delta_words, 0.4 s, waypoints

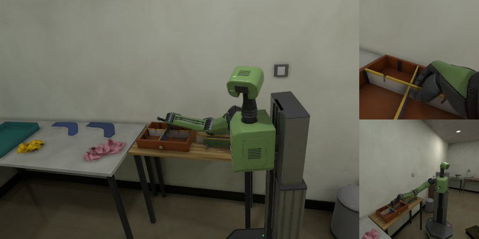R -204 1004 1700, -32 93 19, 33 -8 94, 13, tips 15 33 125, 24 61 126, 6 61 125, -10 40 66. Base. Camera 1068, -6 48 88, 99 12 0

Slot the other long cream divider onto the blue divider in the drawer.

R up 36 tipaway 0 open 1t500500500m500500500r500500500 B500500500
